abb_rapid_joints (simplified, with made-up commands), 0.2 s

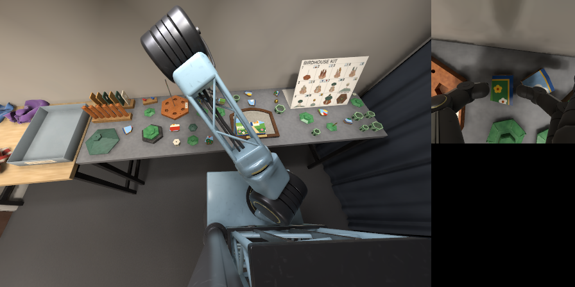R joints -47 50 -31 97 36 28 80, 771 303 29, 27 1 -96, 13 -99 3, 45, tips 0 -36 158, 30 125 157, 0 33 160, -30 124 157. Torso joints 473. Base. Head -2 63. Camera 4 202 804, 45 -1 -89, -3 -100 0
MoveAbsJ [-47.0,49.8,-30.9,96.8,36.4,27.6,80.1], v10, fine, tool0;
g_MoveTo 44.9;
Set_thumb [0.0,-35.5,157.6];
Set_index [30.3,124.6,156.7];
Set_middle [0.0,32.7,159.8];
Set_ring [-30.3,124.4,157.1];
Set_torso [472.9];
Set_base [0.0,0.0,0.0];
Set_head [-1.7,63.0];

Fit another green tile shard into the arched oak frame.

MoveAbsJ [-46.4,50.6,-30.0,96.8,36.9,26.5,79.6], v60, fine, tool0;
Set_thumb [0.0,-35.6,157.5];
Set_index [30.3,124.3,156.6];
Set_middle [0.0,32.9,159.9];
Set_ring [-30.3,124.9,157.2];
Set_head [-1.6,63.0];
